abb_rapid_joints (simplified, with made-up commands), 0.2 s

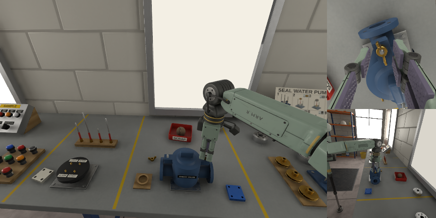R joints 72 112 -81 104 -67 92 143, 677 -133 951, 0 0 -100, -94 33 0, 34. Torso joints 610. Base. Camera 247 6 1367, 88 6 -48, 6 -100 0
MoveAbsJ [72.4,111.8,-81.5,104.0,-66.6,92.3,143.3], v10, fine, tool0;
g_MoveTo 33.6;
Set_torso [610.3];
Set_base [0.0,0.0,0.0];

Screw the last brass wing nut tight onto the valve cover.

MoveAbsJ [70.7,112.4,-77.8,101.2,-65.4,96.7,129.0], v200, fine, tool0;
g_MoveTo 36.6;
